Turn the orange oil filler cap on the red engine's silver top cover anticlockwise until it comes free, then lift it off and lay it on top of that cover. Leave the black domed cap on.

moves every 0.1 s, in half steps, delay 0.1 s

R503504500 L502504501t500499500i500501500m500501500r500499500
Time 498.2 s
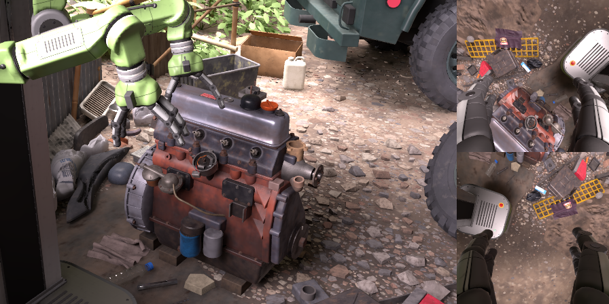C527 R463641543521597514596482478126t518426647i518574647m482574647r482426647e376599530 L483653616522596482403520488126t518574647i518426647m482426647r482574647e397601606

R502504501 L506506512505508496500t500494500i500506500m500506500r500494500
L515510530514520490500t500488500i500512500m500512500r500488500
L527514553526536487500t500489500i500512500m500512500r500488500
L534518570536548484500t500491500i500511500m500511500r500489500
L537522582544558482500t500494500i500511500m500511500r500489500
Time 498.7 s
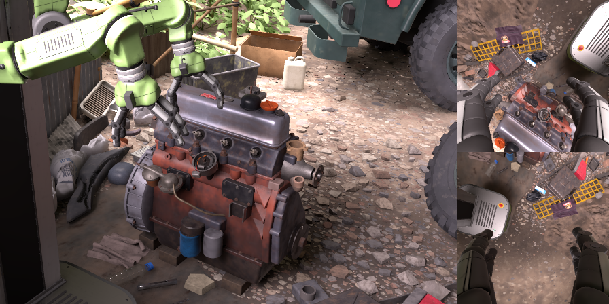C527 R463641543521597514596482478126t518426647i518574647m482574647r482426647e376599530 L486655624527596490405528510107t518562647i518439647m482439647r482561647e398602605

L539526591553564483500t500495500i500511500m500511500r500489500
L538528595559566485500t500495500i500511500m500511500r500489500
L537528594560566488500t500493500i500504500m500504500r500496500
L538530592562566495500t500492500i500504500m500504500r500496500
L539532594566564497500t500491500i500504500m500504500r500496500
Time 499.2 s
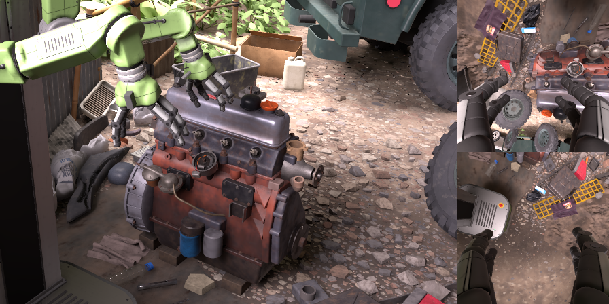C527 R463641543521597514596482478126t518426647i518574647m482574647r482426647e376599530 L498662652543589518439513578083t518551647i518452647m482452647r482548647e405606604

L539534594568560501500t500499500i500508500m500508500r500492500
L539534594567558505500t500484498i500530495m500530495r500470495
L539534594569556509500t500499500i500501500m500501500r500499500
L538536592571554511500t500499500i500498500m500498500r500502500
L537536587568550514500i500485501m500485501r500515501
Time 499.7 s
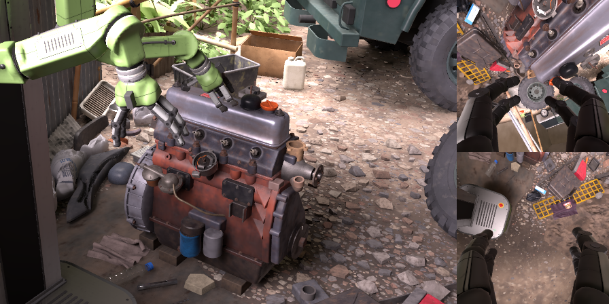C527 R463641543521597514596482478126t518426647i518574647m482574647r482426647e376599530 L508670677555572542490456589063t518543647i518464646m482464646r482536646e414609607

L534534577565544516500
L528530564554534513500i500495500m500495500r500505500
L522524549541524511500
L514516529524512507500
L506508512510504502500
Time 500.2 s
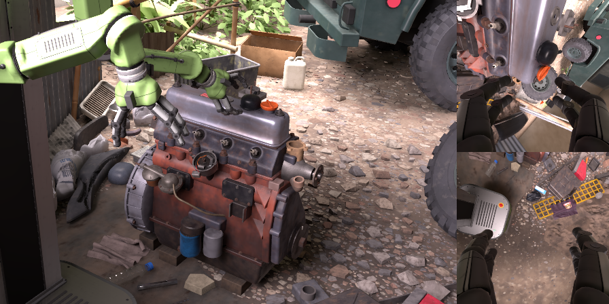C527 R463641543521597514596482478126t518426647i518574647m482574647r482426647e376599530 L515675693562558553519423561071t518543647i518456646m482456646r482544646e423610614

hold
hold
hold
hold
L504506501
L506508502
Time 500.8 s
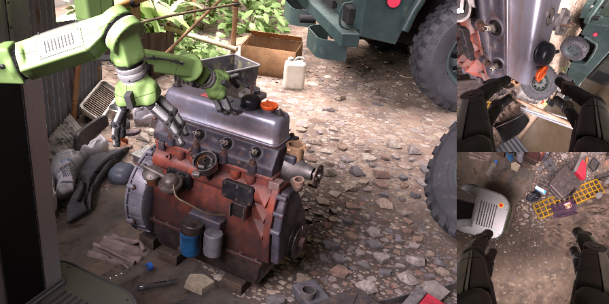C527 R463641543521597514596482478126t518426647i518574647m482574647r482426647e376599530 L515675693562557554519423560071t518543647i518456646m482456646r482544646e424610614

L507510500
hold
hold
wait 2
R504504501
R504508501
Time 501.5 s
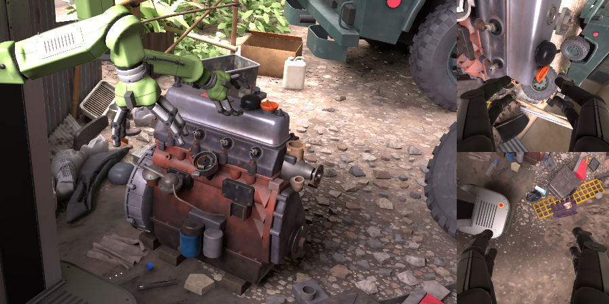C527 R463641543521597514596482478126t518426647i518574647m482574647r482426647e376599530 L515676693562557554519423560071t518543647i518456646m482456646r482544646e424610615

R503512500e493508500 Le491510491
R502514501e493514500
R502518501e496516499 Le488518489
R504520501e496516499 Le488518489
R503524500e496518499 Le488520489
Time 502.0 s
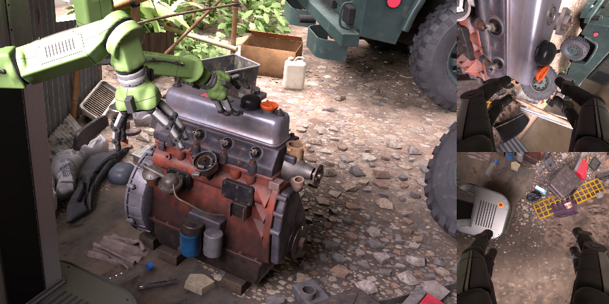C527 R463645543521597514596482478126t518426647i518574647m482574647r482426647e376603530 L515676693562557554519423560071t518543647i518456646m482456646r482544646e423613614

R502526501e493522500 Le488522489
R502528501e493524500 Le488524489
R504530501e496528499 L504502501e488526489
R504532501e496530499 Le488530489
R503536500e493532500 Le488532489
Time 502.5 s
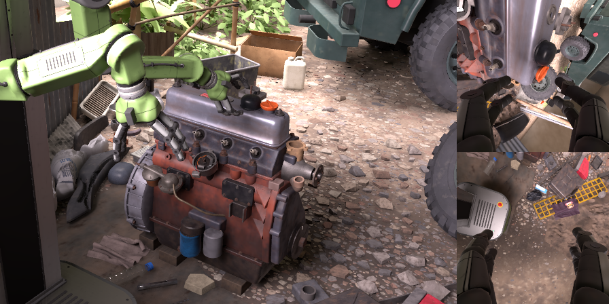C527 R463652543521597514596482478126t518426647i518574647m482574647r482426647e376610530 L515676693562557554519423560071t518543647i518456646m482456646r482544646e421620612

R502538501e493534500 Le488534489
R502540501e493536500 Le490536490
R503542502e496538499 Le490538490
R504544501e496540499 Le490538490
R503544500e496540499 Le491538491
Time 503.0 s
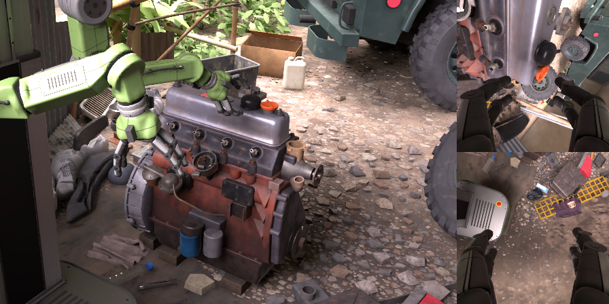C527 R463661543521597514596482478126t518426647i518574647m482574647r482426647e376618530 L515676693562557554519423561071t518543647i518456646m482456646r482544646e420628611

R503544500e493540500 Le493538493
R502546501e493540500 Le493538493
R502548501e493540500 Le495538494
R503550500e493540500 Le495538497
R503548500e493540500 Le497538498
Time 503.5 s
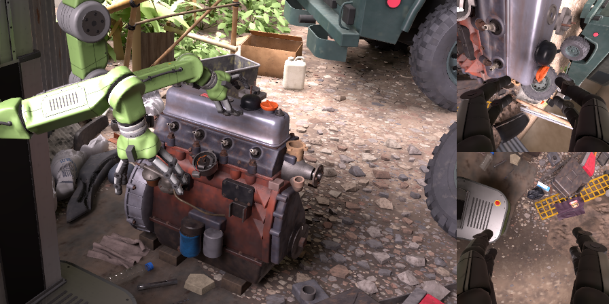C527 R463674543521597514596482478126t518426647i518574647m482574647r482426647e376632530 L515676693562557554519422560071t518543647i518456646m482456646r482544646e419641610

R503546500e493540500 Le497538498
R503542502e496538499 L502504501e498536499
R503540502e496536499 Le498534499
R502538501e496534499 Le500534500
R503538500e496536499 Le500534500
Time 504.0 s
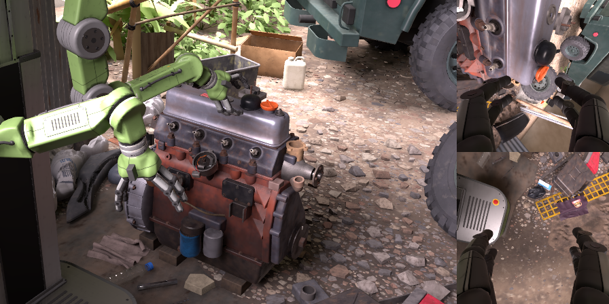C527 R463685543521597514596482478126t518426647i518574647m482574647r482426647e376642530 L515676693562557554519423560071t518543647i518456646m482456646r482544646e419651611

R503540500e496536499 Le502534501
R503540500e496534499 Le502534501
R502536501e496534499 Le503532502
R502536501e496532499 Le503530502
R503536500e496530499 Le503530502
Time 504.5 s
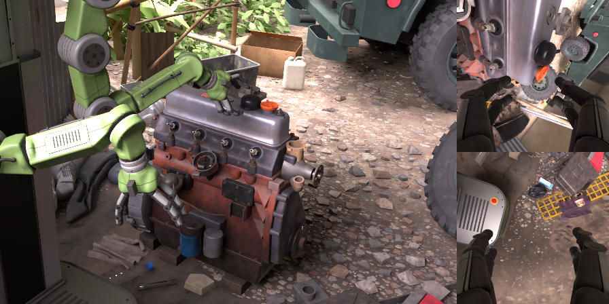C527 R463694543521597514596482478126t518426647i518574647m482574647r482426647e376652530 L515676693562557554519423560071t518543647i518456646m482456646r482544646e421660612

R503536500e496530499 Le505530503
R502534501e496530499 Le505530503
R502534501e496530499 Le505528503
R502532501e496528499 Le505528506
R504532501e496528499 Le507528505
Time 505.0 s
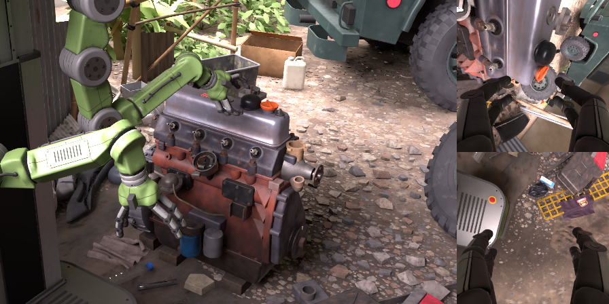C527 R463702543521597514596482478126t518426647i518574647m482574647r482426647e376658530 L515676693562557554519422560071t518543647i518456646m482456646r482544646e422666613

R503532500e496528499 Le505528506
R503532500e496530499 Le507526507
R502532501e496530499 Le507526507
R502532501e497528500 Le507524507
R502530501e496526499 L503506500e507522507
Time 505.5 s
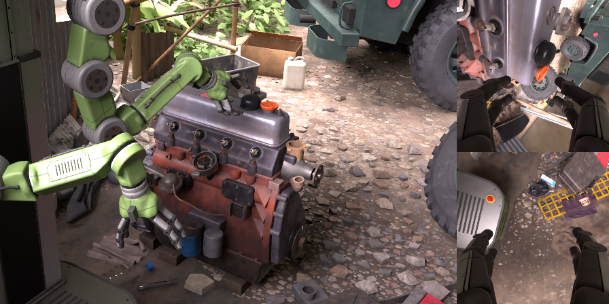C527 R463711543521597514596482478126t518426647i518574647m482574647r482426647e376668530 L515676693562557554519423560071t518543647i518456646m482456646r482544646e425675615

R502528501e497524500 Le507522507
R502526501e497524500 Le509522509
R503524500e498522499 Le509522509
R503520500e498520499 Le509520509
R500518500e498518499 Le507518507
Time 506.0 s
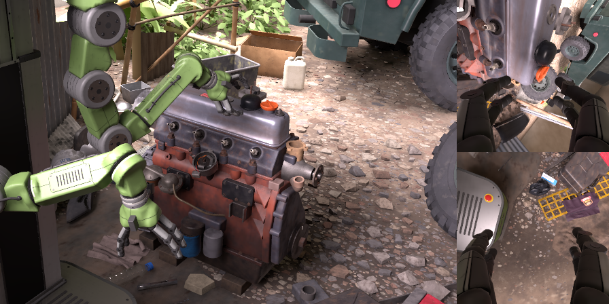C527 R463716543521597514596482478126t518426647i518574647m482574647r482426647e376674530 L515676693562557554519423560071t518543647i518456646m482456646r482544646e427681617

R502514501e497514500 L503506502e504512505
R502512501e497508500 Le502506504
Re497504500 Le500502503
hold
hold
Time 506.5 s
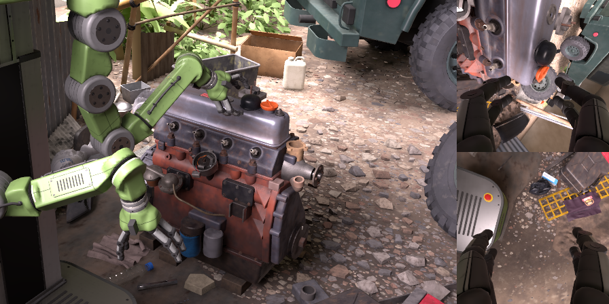C527 R463718543521597514596482478126t518426647i518574647m482574647r482426647e376677530 L516676693562557554519423560071t518543647i518456646m482456646r482544646e428683618

L503504502499502502500i500501500m500501500r500499500
L516500511499504509500t500494500i500506500m500506500r500494500
L532496525497508518500t500488500i500512500m500512500r500488500
L547492538495512528500t500488500i500512500m500512500r500488500
L556488546494516537500t500488500i500512500m500512500r500488500
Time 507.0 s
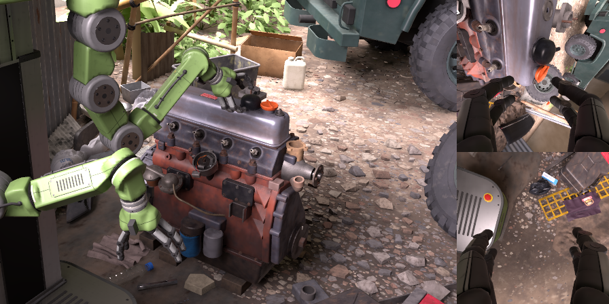C527 R463718543521597514596482478126t518426647i518574647m482574647r482426647e376677530 L521675698557565549531427561052t518533647i518465647m482465647r482535647e439680627

L559486549491520540500t500488500i500512500m500512500r500488500
L557488547490524542500t500487500i500512500m500512500r500488500
L552490544489526544500t500488500i500512500m500512500r500488500
L548494539487528542500t500494500i500507500m500507500r500493500
L542500534485528538500t500496500i500505500m500505500r500495500
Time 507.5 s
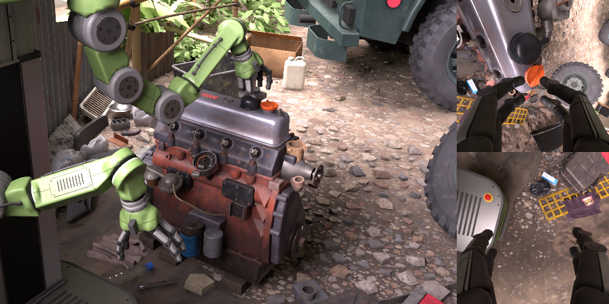C527 R463718543521597514596482478126t518426647i518574647m482574647r482426647e376677530 L535672710536588531569452555018t518516647i518482647m482482647r482518647e465661649

L537504531484530537500t500496499i500504499m500504499r500496499
L532508527482530536500t500490496i500513495m500513495r500487495
L527510521481530533500t500498499i500503499m500503499r500497499
L521514515482528529500t500503501i500499501m500499501r500501501
L515514510484526526500
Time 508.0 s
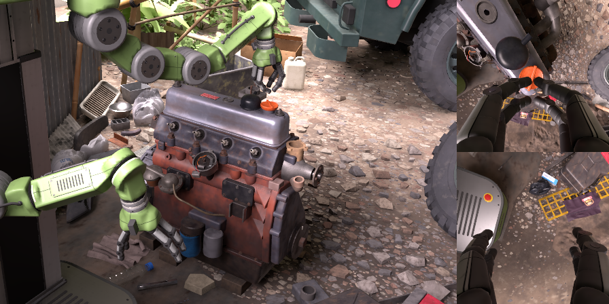C527 R463718543521597514596482478126t518426647i518574647m482574647r482426647e376677530 L542673715511599508592487537007t518511645i518488645m482488645r482512645e480636663

L510514507486520520500
L507512505490514515500
L503508502495508507500
hold
hold
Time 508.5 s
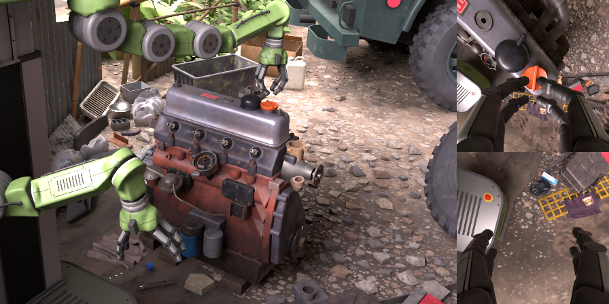C527 R463718543521597514596482478126t518426647i518574647m482574647r482426647e376677530 L542675716500600500597500526012t518514647i518486646m482486646r482514646e485622666

hold
hold
hold
L505504503
hold
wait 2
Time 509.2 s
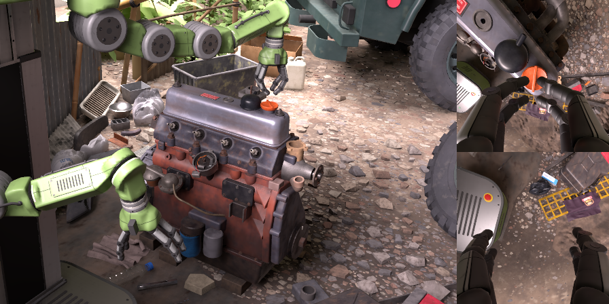C527 R463718543521597514596482478126t518426647i518574647m482574647r482426647e376677530 L542675716500600500597500526012t518514647i518486646m482486646r482514646e485623666

L507524505
L510540507
L508548506499498502500
L507544505
L505536503500500500500
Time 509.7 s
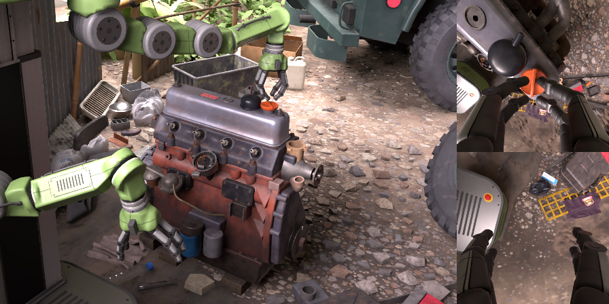C527 R463718543521597514596482478126t518426647i518574647m482574647r482426647e376677530 L543682716499600499596501527012t518514647i518486646m482486646r482514646e486621667

L505526503
L506520502
L504518501500498500500
L503518502499484502500t500502501
L505518503499466502500i500499501m500499501r500501501
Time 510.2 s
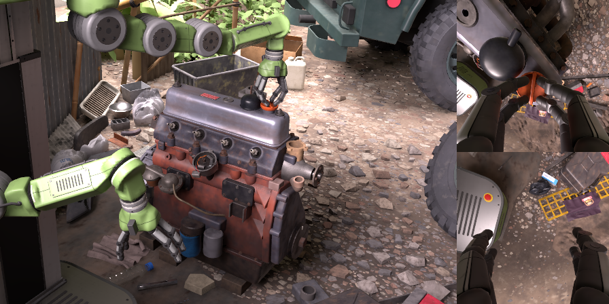C527 R463718543522597514596482478126t518426647i518574647m482574647r482426647e376677530 L543685716500600500596500528011t518514646i518486646m482486646r482514646e486621667

L503518502499444502500
L503518502497424500500
L504520501497406500500
L504520501499392502500m500504500e494512498
L504520501499388502500e497514498
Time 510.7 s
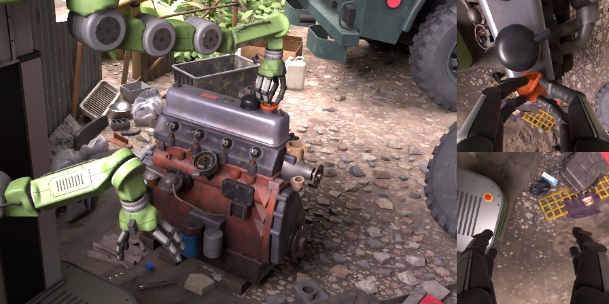C527 R463718543522597514596482478126t518426647i518574647m482574647r482426647e376677530 L543685717501600500560500580016t518517647i518485647m482482647r482515647e485620667

L504520501499386502500t501497499m500505499e497512500
L504520501497386500500m500505499e497508500
L504520501497388500500
L503520502499388502500i500501499m500505499
L504520501499388502500t500497499
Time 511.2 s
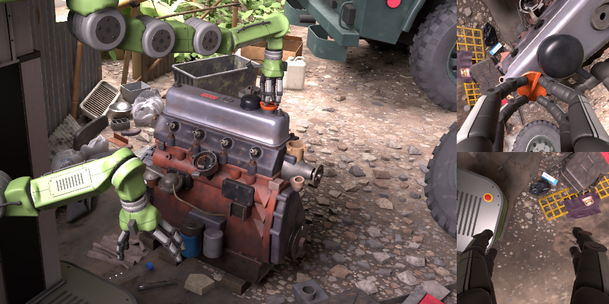C527 R463718543522597514596482478126t518426647i518574647m482574647r482426647e376677530 L543685717501600500461500592015t519516647i518485647m482484647r482515647e485620667

L504520501499388502500m500505499
L506520502497388500500i500500501
L506520502498388499500i500500501r500499500
L505520503500388500500e494510498
L506520502497388500500t500497500m500504499e497506500
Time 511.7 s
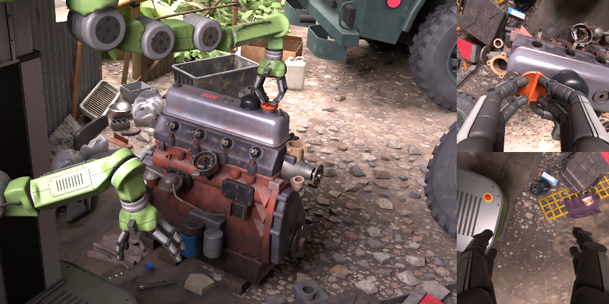C527 R463718543522597514596482478126t518426647i518574647m482574647r482426647e376677530 L543685716501600501401501514013t519515646i518486647m482485647r482515647e485618667

L506520502497388500500e496506499
L505520503499388502500m500504499e495504497
L505520503499388502500t499497500e495506497
L505520503500388500500e496508499
L505520503500388500500r500498499e496506499
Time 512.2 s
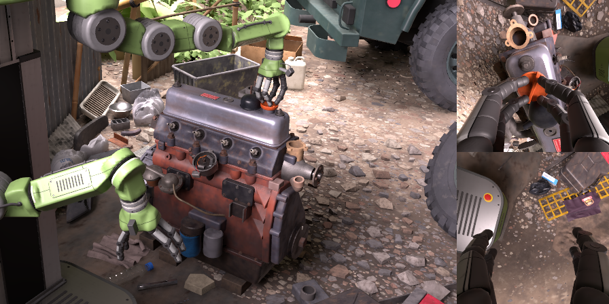C527 R463718543521597514596482478126t518426647i518574647m482574647r482426647e376677530 L543684716500600501437501422013t519514647i518486647m482486647r482515647e486617667

L505520503500388500500t499498499m500503499e497506500
L505520503499388502500e496504499
L503520502499388502500m500502499r500500501e496506499
L503520502499392502500i500499500r500501501e496500499
L503518502499408502500e497504498
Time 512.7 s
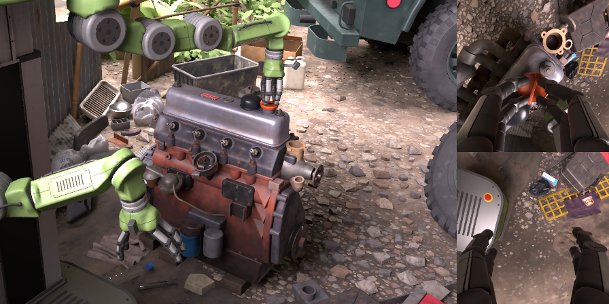C527 R463718543521597514596482478126t518426647i518574647m482574647r482426647e376677530 L543684717500600501533501406012t518514646i518486646m482487646r482513646e486616667

Re497500500 L503518502499430502500t500498500m500501500e498512499
L503520502499462502500r500502501e497510498
L504520501499486502500e497506498
Le497504498
Lm500501500r500503501
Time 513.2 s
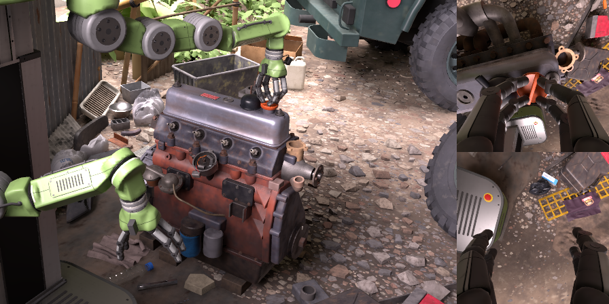C527 R463718543522597514596482478126t518426647i518574647m482574647r482426647e376677530 L543684717500600501569500428012t518514646i518486646m482486646r482513646e486617667

L503518502t501499500
L503508502499504502500
L503498502499512502500t501500500m500500501r500504502
L503492502499534502500r500503501
L503490502502558501500r500500499e497510498
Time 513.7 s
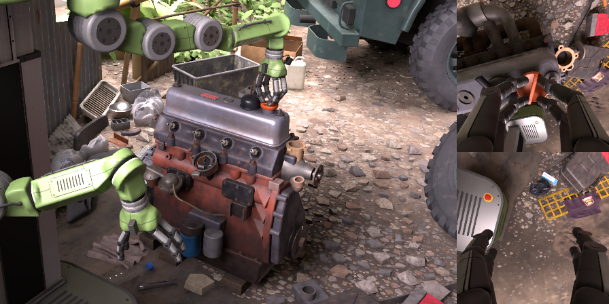C527 R463718543521597514596482478126t518426647i518574647m482574647r482426647e376677530 L543684717500600500564500423012t519514647i518485646m482486647r482516647e486617667

Re497498500 L504494501502584501500t499501500m500499500r500498499e497518498
L504500501500604500500
R503504500 L503504502499614502500
L502508501499614502500
L504504501500614500500
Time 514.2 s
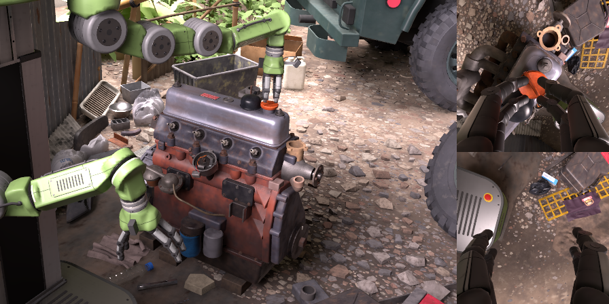C527 R463718543521597514596482478126t518426647i518574647m482574647r482426647e376677530 L543682717500600501481501402013t518514647i518485646m482486647r482515647e485621667

L503504502500614500500
L503504502500614500500
L503504502500616500500
L503506502499616502500
L505506503499614502500
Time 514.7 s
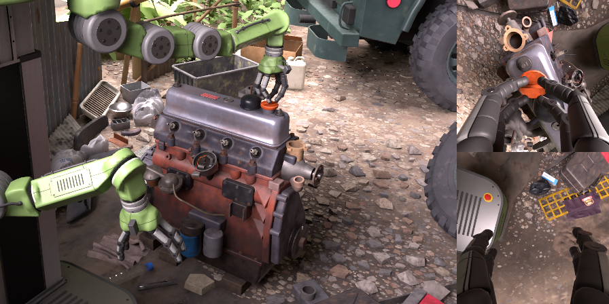C527 R463718543521597514596482478126t518426647i518574647m482574647r482426647e376677530 L543682716501600501405501470013t518514647i518485646m482485647r482514647e485623667

L503506502500614500500
L504506501500614500500
L504504501500616500500
L505504503500616500500
L503506502502614501500
